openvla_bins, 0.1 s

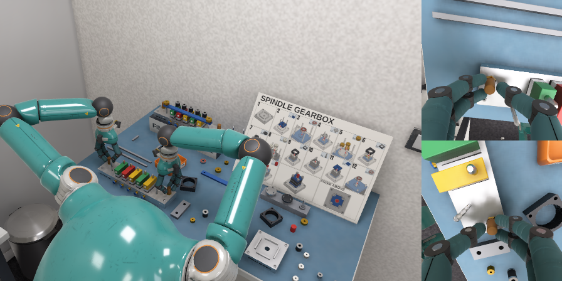R -150 169 1320, -7 78 62, 69 -41 59, 12, tips 0 -17 145, 12 12 146, -12 12 147. L -390 68 1425, -6 78 62, 89 32 -32, 12, tips 0 15 145, 12 -15 147, -12 -14 146. Base. Camera 1014, 7 -78 -62

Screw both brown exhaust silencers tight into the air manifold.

129 128 128 131 95 101 25 128 129 128 128 129 128 128 130 128 128 128 128 131 93 101 29 128 129 128 128 128 128 128 128 128 128 128 128
